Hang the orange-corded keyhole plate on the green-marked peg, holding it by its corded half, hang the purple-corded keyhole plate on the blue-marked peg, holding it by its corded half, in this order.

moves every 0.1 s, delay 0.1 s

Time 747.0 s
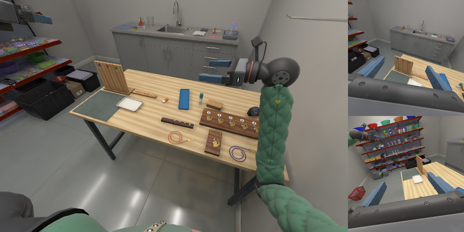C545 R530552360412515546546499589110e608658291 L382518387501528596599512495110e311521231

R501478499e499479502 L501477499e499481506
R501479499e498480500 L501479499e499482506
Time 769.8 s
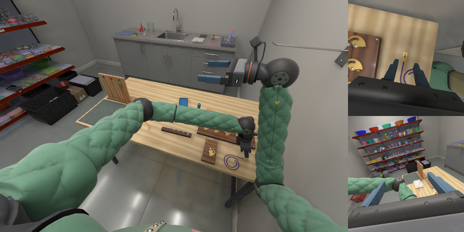C545 R528553359412515546546499589110e605657290 L606670341535593485459500409040e462603362

L500504498
L501511498
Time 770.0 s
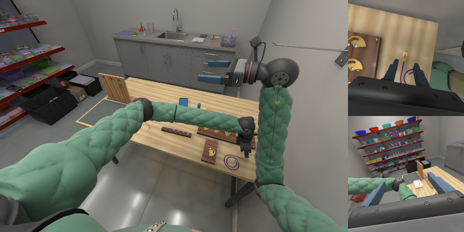C545 R528553359412515546546499589110e605657290 L606670341535593485459500409040e462603362

L503520499500499500500
L505525499500498500500
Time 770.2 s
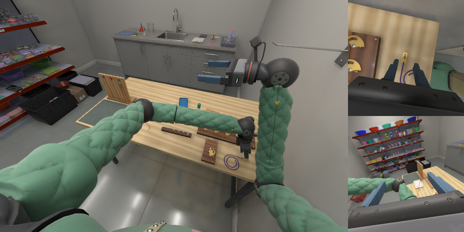C545 R528553359412515546546499589110e605657290 L606672340535593485459500409040e463605361

L504524499
L503519499
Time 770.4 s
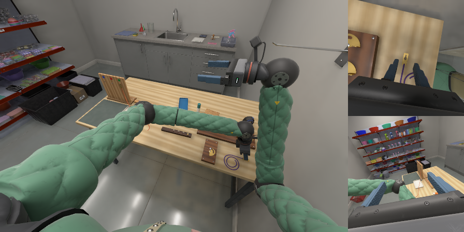C545 R528553359412515546546499589110e605657290 L608678340535593485461500408040e464608360

L501514499
L500510498
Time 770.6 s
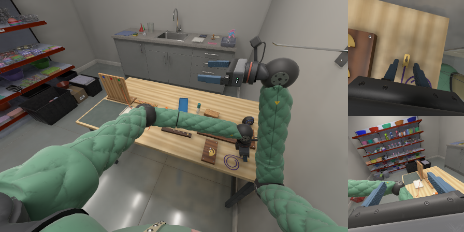C545 R528553359412515546546499589110e605657290 L608683341535593485461500408040e465610358

L499506499
L499504499
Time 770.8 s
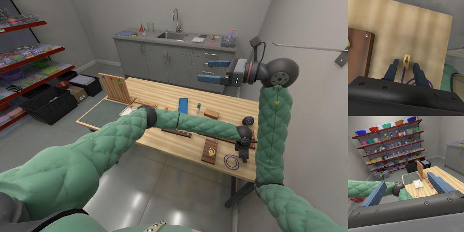C545 R528553359412515546546499589110e605657290 L609685340535593485461500408040e466611358

L499503499
L499504499
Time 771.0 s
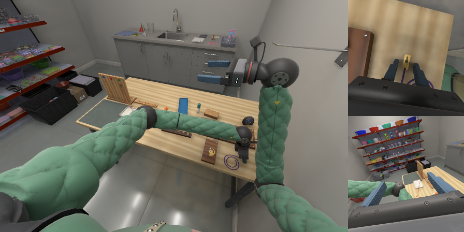C545 R528553359412515546546499589110e605657290 L609686340535592485461500408040e466612358

hold
hold
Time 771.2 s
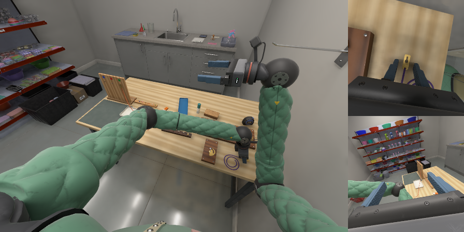C545 R529553359412515546546499589110e605657290 L609686341535592485461500408040e466612358

L499504499500500500460
hold
hold
